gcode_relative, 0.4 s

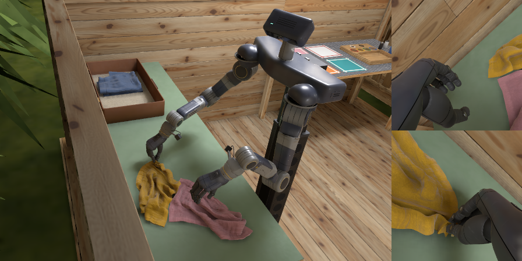R 546 -185 35, -1 3 -100, 100 9 -1, 0, tips 20 42 125, 22 55 127, 5 40 122, -13 47 122, -27 49 109. L 499 281 214, 14 -2 -99, -98 17 -14, 40, tips 15 -19 124, 21 -74 125, 4 -74 125, -13 -75 121, -27 -77 109. Base. Camera 950 1083 1165, -36 -73 -58, -92 38 9

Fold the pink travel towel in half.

T1 G91 G1 X-0.5 Y3.0 Z-0.3
T2 G91 G1 X0.0 Y3.2 Z0.1 A0.0 B0.1 C-0.4 S40.0
M100 (base) 0.6 -4.5 0.0
